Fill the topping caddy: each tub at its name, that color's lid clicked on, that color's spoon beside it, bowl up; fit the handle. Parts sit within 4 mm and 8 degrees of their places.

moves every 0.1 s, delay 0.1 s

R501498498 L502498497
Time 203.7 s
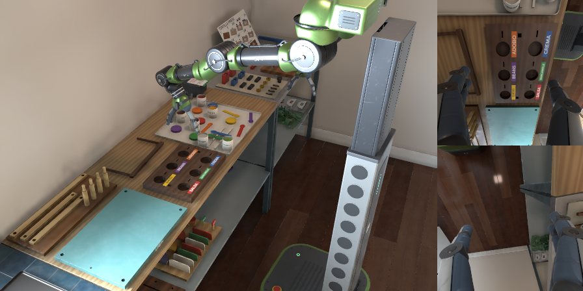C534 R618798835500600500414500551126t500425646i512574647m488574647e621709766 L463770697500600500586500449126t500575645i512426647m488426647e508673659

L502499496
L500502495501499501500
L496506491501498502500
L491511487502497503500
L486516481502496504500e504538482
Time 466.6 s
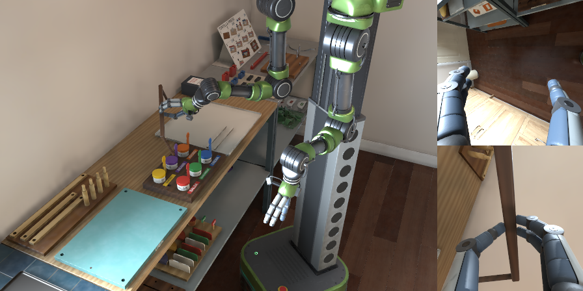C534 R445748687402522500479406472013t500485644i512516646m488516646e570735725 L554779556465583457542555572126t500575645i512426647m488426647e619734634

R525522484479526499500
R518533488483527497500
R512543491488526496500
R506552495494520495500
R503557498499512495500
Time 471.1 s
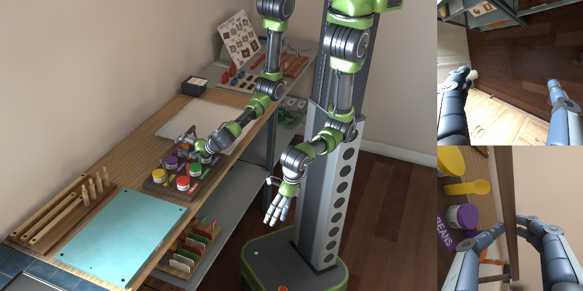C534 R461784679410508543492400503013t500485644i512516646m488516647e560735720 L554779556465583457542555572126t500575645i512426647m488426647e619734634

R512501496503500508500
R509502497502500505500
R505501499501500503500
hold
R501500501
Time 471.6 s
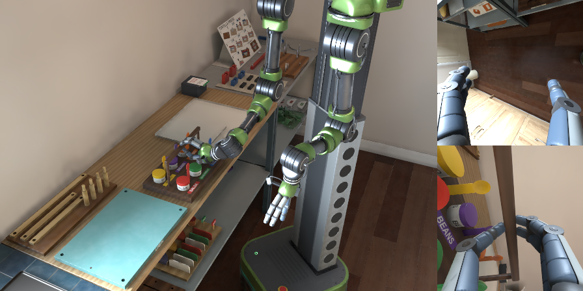C534 R465785677410496543503400498014t500485644i512515646m488515646e559735719 L554779556465583457542555572126t500575645i512426647m488426647e619734634

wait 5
R501499502
hold
hold
hold
R501503500
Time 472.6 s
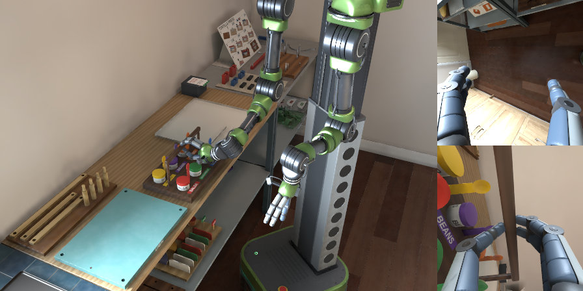C534 R465785677410496543503400498014t500485644i512515646m488515646e560735719 L554779556465583457542555572126t500575645i512426647m488426647e619734634

R501505500
R501507500
R501507500
hold
hold
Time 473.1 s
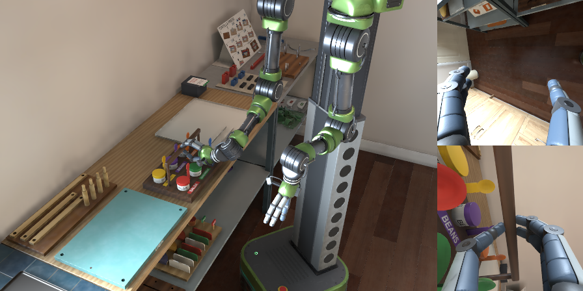C534 R465787677410496543504400498013t500485644i512516646m488515646e559735717 L554779556465583457542555572126t500575645i512426647m488426647e619734634

hold
Rt500519492i500481491m500480491
Rt500507498i500493498m500493498
Rt500499500i500501500m500501500
Rt500498500i500502500m500502500
Rt500497500i500503500m500503500
Rt500496500i500503500m500503500
Rt500494500i500506500m500506499
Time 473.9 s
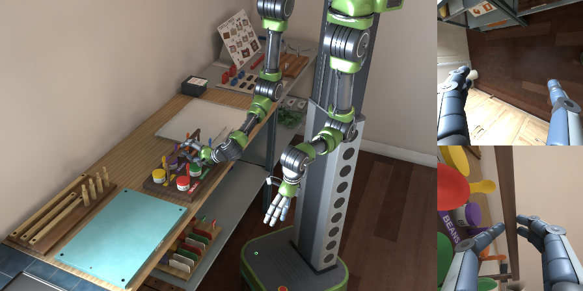C534 R466788677410496543504400498019t500482645i512519646m488519647e559735717 L554779556465583457542555572126t500575645i512426647m488426647e619734634

Rt500494500i500504500
Rt500496501m500503500
hold
R502500501
R508499498t500499500
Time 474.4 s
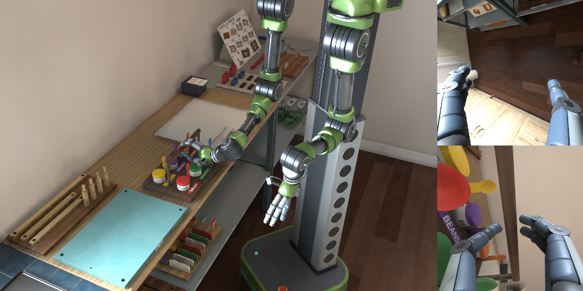C534 R465788677410496543503400498031t500476645i512524646m488524647e559735717 L554779556465583457542555572126t500575645i512426647m488426647e619734634

R517498494
R528491487500498500500
R537483483
R544474480500499501500
R547469479501501501500
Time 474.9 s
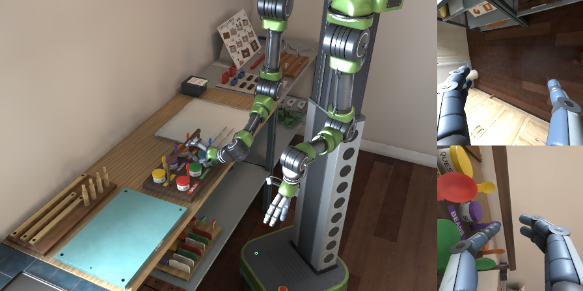C534 R474785673409496542503400498032t500475645i512524646m488524647e560735720 L554779556465583457542555572126t500575645i512426647m488426647e619734634

R545467479502503500500
R540470481
R531476485500502500500
R522483490499500500500
R513490495
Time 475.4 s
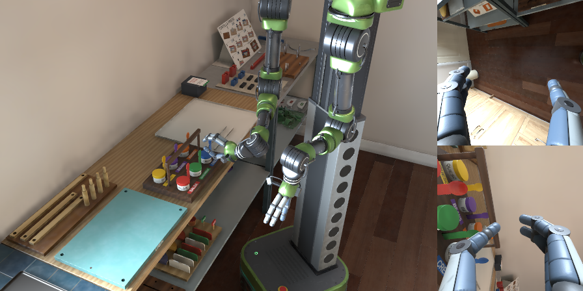C534 R493772663410496544503400496032t500475645i512524646m488524647e560735721 L554779556465583457542555572126t500575645i512426647m488426647e619734634

hold
R502498501499500501500
hold
hold
hold
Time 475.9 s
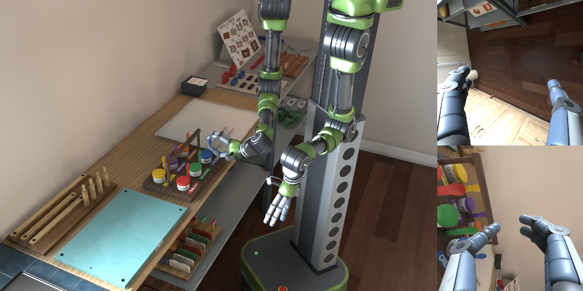C534 R495770663410496543503400498032t500475645i512524646m488524647e560735721 L554779556465583457542555572126t500575645i512426647m488426647e619734634

hold
hold
hold
hold
hold
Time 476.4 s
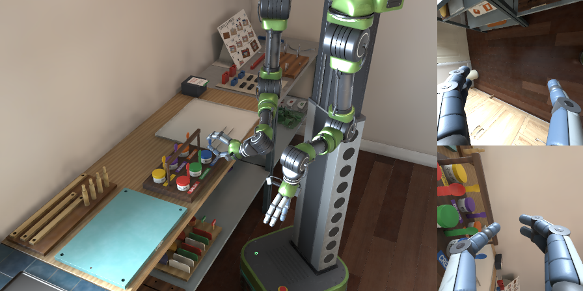C534 R495770663410496543504400498032t500475645i512524646m488524647e560735721 L554779556465583457542555572126t500575645i512426647m488426647e619734634

hold
hold
hold
hold
hold
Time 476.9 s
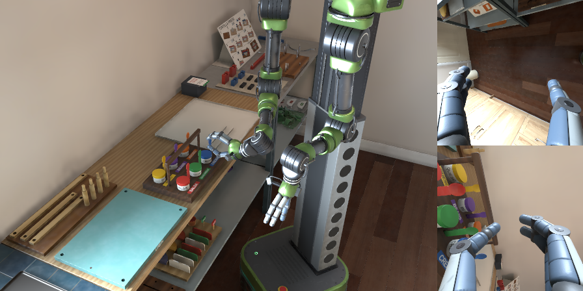C534 R495770663410496543504400498032t500475645i512524646m488524647e560735721 L554779556465583457542555572126t500575645i512426647m488426647e619734634

done
